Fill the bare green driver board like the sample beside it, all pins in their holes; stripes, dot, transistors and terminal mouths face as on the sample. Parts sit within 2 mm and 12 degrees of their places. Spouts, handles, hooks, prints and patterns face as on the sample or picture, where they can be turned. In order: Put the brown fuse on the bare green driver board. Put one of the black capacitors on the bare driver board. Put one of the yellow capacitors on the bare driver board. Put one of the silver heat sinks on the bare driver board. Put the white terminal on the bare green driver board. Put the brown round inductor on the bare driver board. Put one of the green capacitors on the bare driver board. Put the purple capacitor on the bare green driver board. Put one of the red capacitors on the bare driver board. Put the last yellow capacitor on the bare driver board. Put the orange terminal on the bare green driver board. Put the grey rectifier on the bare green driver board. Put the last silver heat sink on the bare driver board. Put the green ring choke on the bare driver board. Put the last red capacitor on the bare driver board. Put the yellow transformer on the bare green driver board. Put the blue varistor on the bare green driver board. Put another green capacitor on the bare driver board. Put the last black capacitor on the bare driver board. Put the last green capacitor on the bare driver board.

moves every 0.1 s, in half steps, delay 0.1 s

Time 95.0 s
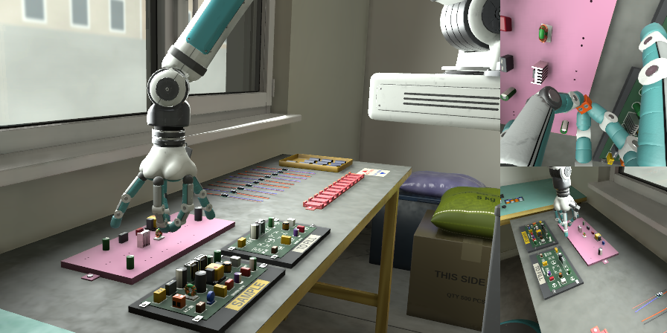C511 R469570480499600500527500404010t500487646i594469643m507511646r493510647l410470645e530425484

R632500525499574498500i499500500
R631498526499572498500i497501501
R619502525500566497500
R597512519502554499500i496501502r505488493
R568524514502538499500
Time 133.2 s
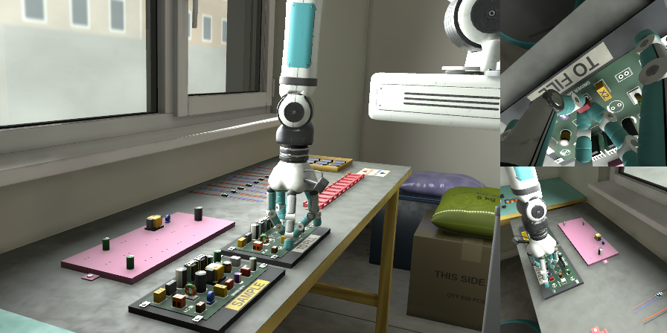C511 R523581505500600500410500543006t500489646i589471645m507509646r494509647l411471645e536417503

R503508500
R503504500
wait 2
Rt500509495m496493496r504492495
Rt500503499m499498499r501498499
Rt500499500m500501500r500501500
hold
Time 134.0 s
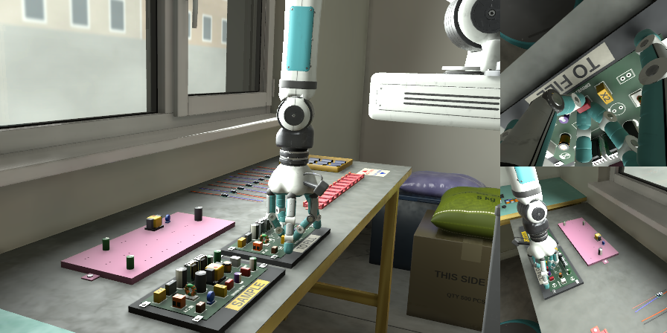C511 R523582505500600500410500543009t500488647i589471645m508510647r493510647l411471645e536418503

Rt500499500m501500500r499500500
Rt500499500m501501500r499501500
Rt500496500m503503500r497503500
Rt500494500i509497495m504505500r496505500l491497495
Rt500494500i513496492m504505500r496505500l484495491
Rt500495500i516495489m503504500r497504500l484495490
R502496499t500496500i513496491m501502500r499501500l486495490
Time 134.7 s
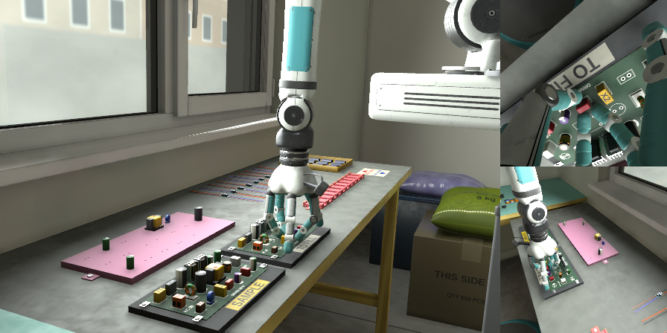C511 R523582505500600500410500543021t500482646i601467639m511515646r489515646l398467638e535418503

R502488499t500499500i512496490m499500500l490496491
R503478500t500503499i507498494m498498499r501498499l494498495
R498466501500498500500t500508496i500500501m496495497r504495497l501500501
R490460503500492500500t500501501i502499498m499499501r500499501l498499498
R465462507500478500500t500501500i501500500m499499500r501499500l500500499
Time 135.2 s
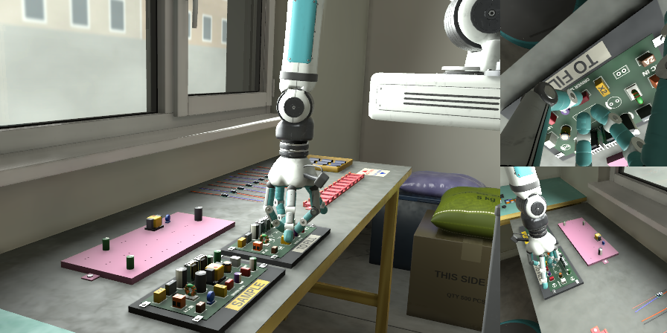C511 R522576506500600500409500541014t500485644i610464631m509513645r491512645l390464631e540413502

R440472510500462500500t500497503i502499498m502502502r499502502l498499498
R412486517500446500500t500499501m501501501
R397494520498436501500
R389498522498432501500i501500499
R386498522501430502500
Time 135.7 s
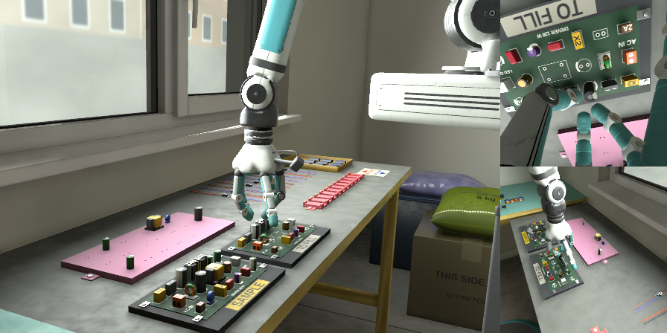C511 R498572510500600499400500493019t500483647i612463629m510514647r490514647l387463629e537416503

R387498520501428502500
R387498520501428502500
R387498520500430500500
R387498520500430500500
R392500520500432503500
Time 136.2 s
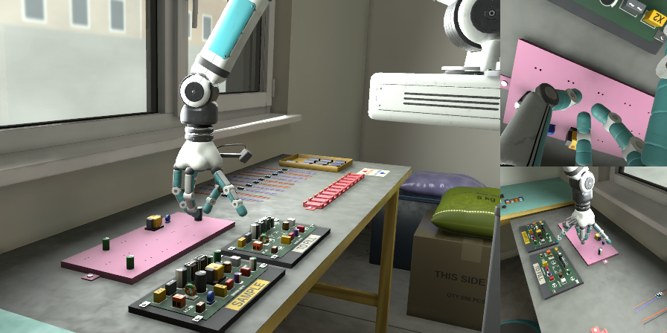C511 R468572515501600500425501433019t500483647i613464629m510515647r490514647l387463629e529429504

R401502518500438503500
R422504514500452503500
R447506510501466502500
R475506507501482502500
R494502502
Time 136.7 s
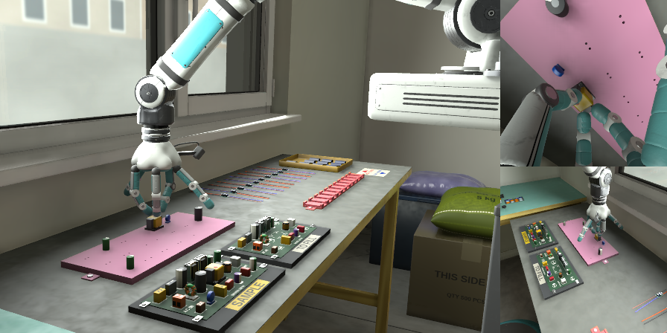C511 R449574518501600500457500410019t500483647i613464629m510515647r490514647l387463629e523442505

hold
R502498499
hold
hold
Rt500498500m501501500r499501500
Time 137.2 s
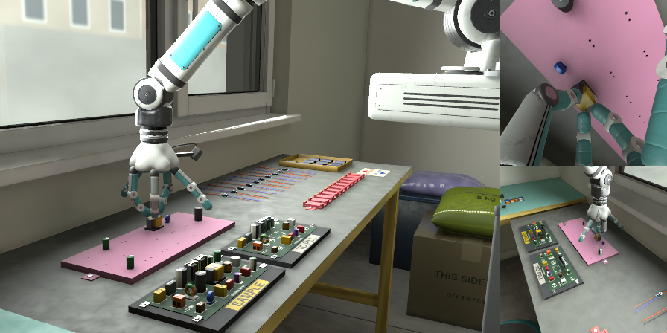C511 R449574518500600500457500410019t500483647i613464629m510515647r490514647l387463629e523442505

Rt500494500m503504500r497504500
Rt500491500m505507500r495507500
Rt500491500m505508500r494508500
hold
Rm502503500
hold
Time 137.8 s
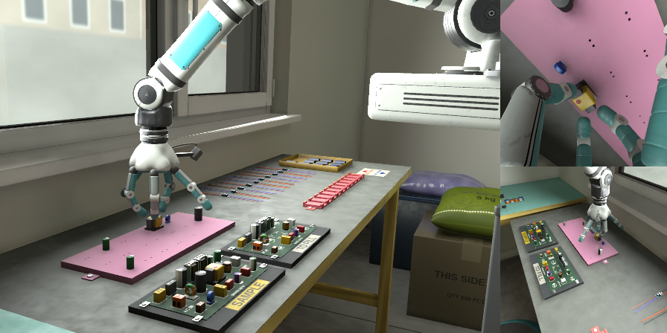C511 R449574518500600500457500410039t500472647i613464629m516523647r484522647l387463629e523442505

hold
R503498500
R503506500
R503514500
R503518500
R503514500
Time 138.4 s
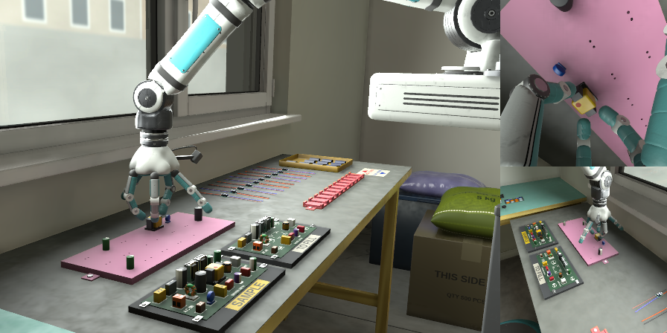C511 R449577518500600500457500410041t500472647i613464629m516523647r483523647l387463629e522444505

R503508500
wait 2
Rm500499500r500499500
Rt500504500m498496500r502496500
Rt500505500m497496500r503496500
Rt500505500m497496500r503496500
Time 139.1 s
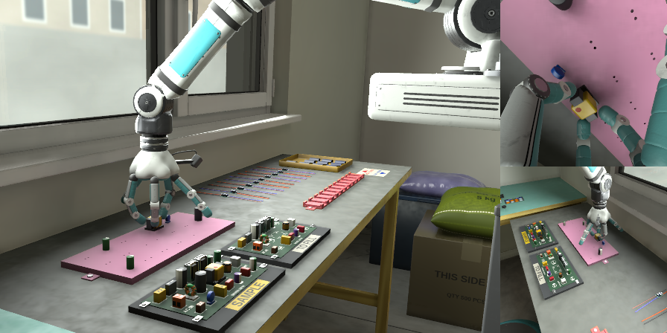C511 R449579518500600500457500410037t500474647i613464629m516521647r484521647l387463629e522445505

Rt500501500
Rt500505498i498500502m497496498r503496498l501501501
Rt500510494i495501504m495493495r506492495l506502505
Rt500514493i494502505m493490494r507490494
Ri494502505l506502505
R503490500i494502505l506502505
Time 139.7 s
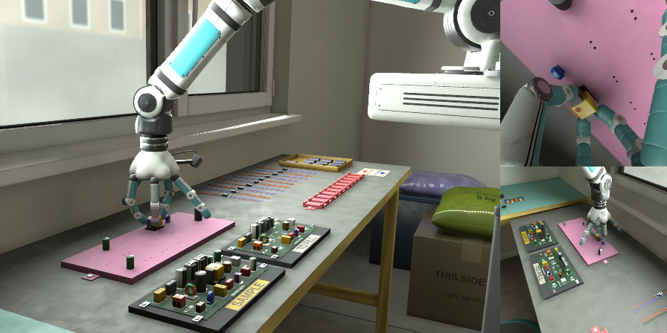C511 R449579518500600500457500410031t500476646i608465633m514519646r486519647l392465633e522445505

R503478500i494502505l506502505
R503464500i494502504l506502504
R503454500i494502504l506502504
R507454500500506500500i494502504l506502504
R516462498500518500500i493502504r506490495l507502504
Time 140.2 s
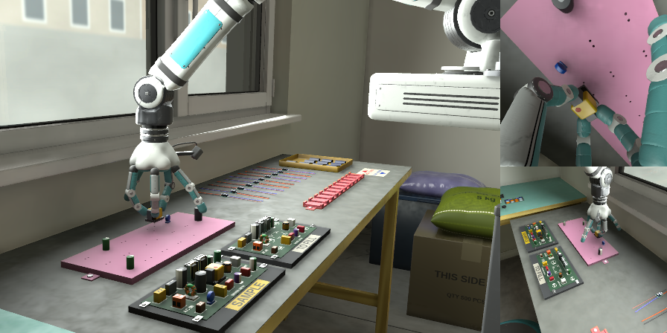C511 R449571518500600500456500410031t500476646i599468639m514519646r486519647l401468640e524439505

R532476496500540500500i493502504l506502504
R551488494500564500500
R565496493500582500500i495502503l503501502
R571496494500592500500l501501500
R574498494500596500500
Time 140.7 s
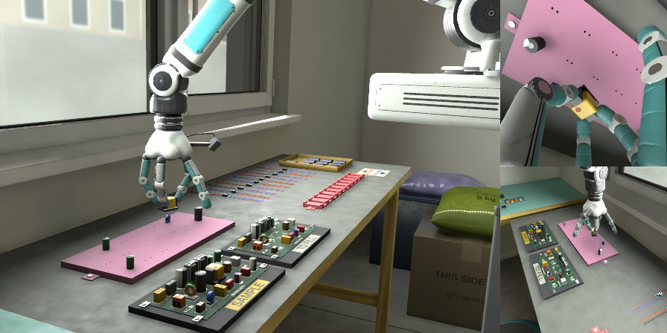C511 R460567517500600500417500444031t500476646i591470645m514519646r486519647l408470644e529428504

R575498493500598500500
R575498493500598500500l502501501
R574496492499598498500
R574496492499598498500
R575498493500598500500
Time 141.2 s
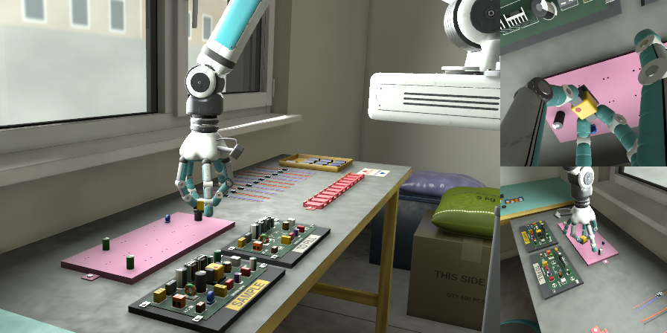C511 R480567515500600500405500530031t500476646i589471645m514519646r486519647l410471645e535419504

R575498493500596500500
R574498492500596500500
R574496492500598500500
R575498493500598500500
R575498493500596500500
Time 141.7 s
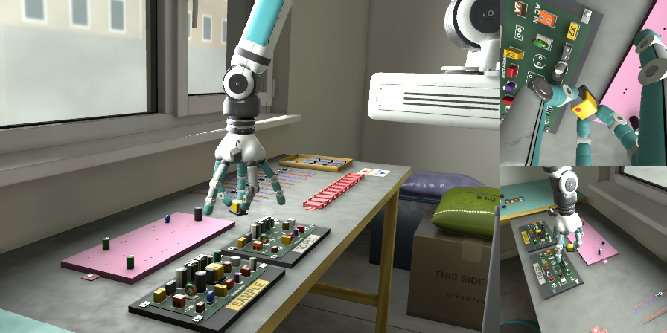C511 R499567513500600500464500593031t500476646i589471645m514519646r486519647l410471645e541411504

R572498493500596500500
R565504493500584500500
R552512496500568500500
R535524496499546498500
R518534497500524500500
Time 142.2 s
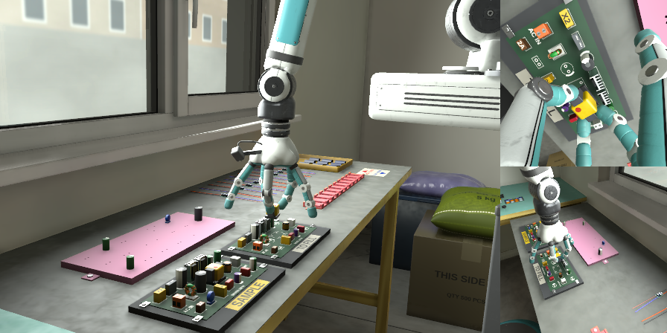C511 R515570512500600500537500593031t500476646i589471645m514519646r486519647l410471645e543410505

R507536500500508500500
R504528499
R503516500
hold
hold
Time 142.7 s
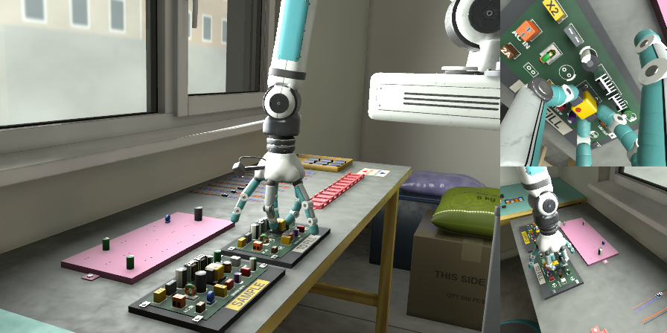C511 R516577511500600500543500590031t500476646i589471645m514519646r486519647l410471645e539415506

R503498500
R504498502
R504498505m495490495r506489494l501500500
R504498505
R502500503
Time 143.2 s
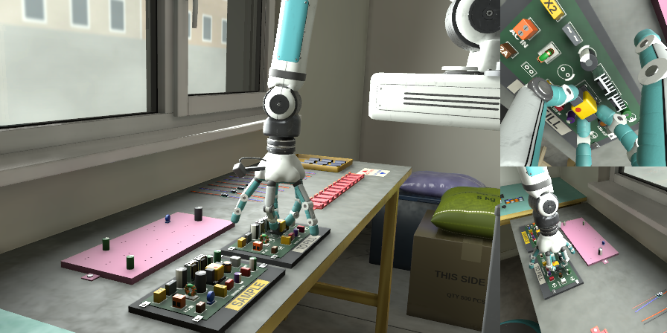C511 R517577512500600500543500590031t500476646i589471645m514519646r486519646l411471645e539415507

R501504502
R503508500
R503508500
hold
hold
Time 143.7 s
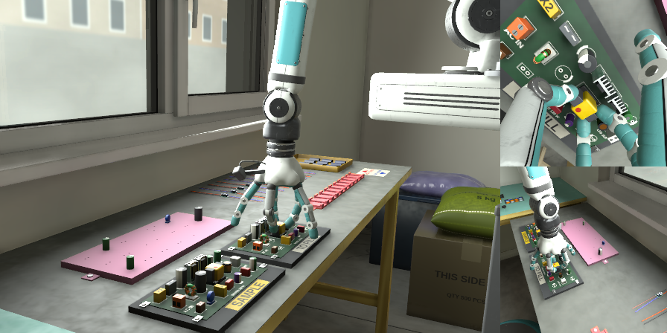C511 R517579512500600500543500590031t500476646i589471645m514519646r486519646l411471645e538417507

hold
Rt500509496m496494497r503493497
Rt500502499m499499499r501498499
Rt500499500m501500500r500501500
Rm501500500
Rt500499500m501501500r500501500
Rt500499500r499501500
Rt500498500m501502500r498502500
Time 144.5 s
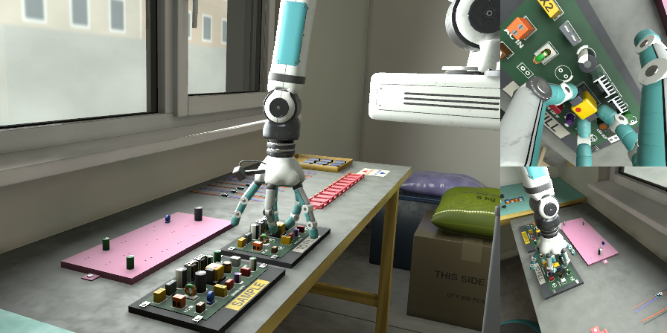C511 R517579512500600500543500590035t500474647i589471645m515520646r486521647l411471645e538417507

Rt500498500
Ri503499498l497499499
Ri513496493m501501500r499501500l488496493
R502496499i518494489l487496492
R502490499i516495489m500501500l487496492
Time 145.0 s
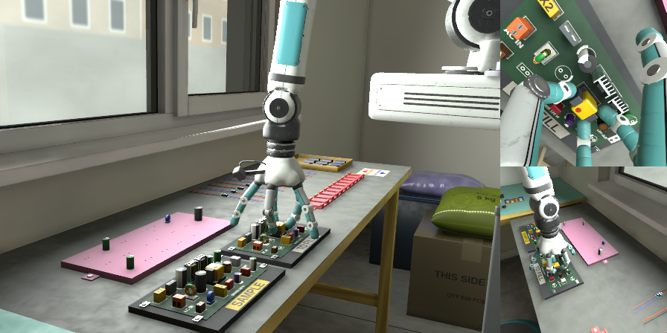C511 R517579512500600500543500590039t500472647i597468641m516522646r484523647l405469642e538417507

R501484502i509497492m500501500l489496492
R498476501500498500500i507498494l491497493
R488470504500490500500i504499497l492497494
R463474511500470500500
R437482520500450500500i503499497l497499497
